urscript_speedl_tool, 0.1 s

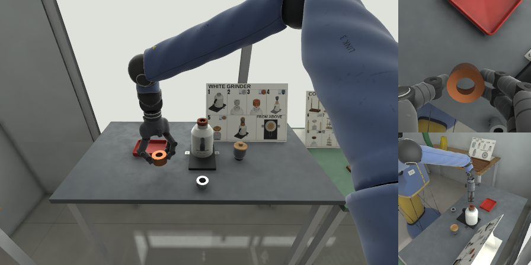R -162 497 595, 0 100 0, 83 0 56, 47, tips 0 -35 176, 15 34 177, -15 34 178. Base. Camera 583, 0 54 84, 100 0 0

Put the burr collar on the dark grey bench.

speedl(in_tool([0.000, -0.011, 0.131, 0.01, -0.01, 0.06]), a=5)
rq_move(201)
set_thumb([0.000, 0.000, 0.000])
set_index([0.000, 0.000, 0.000])
set_middle([0.000, 0.000, 0.000])
set_base([0.000, 0.000, 0.00])
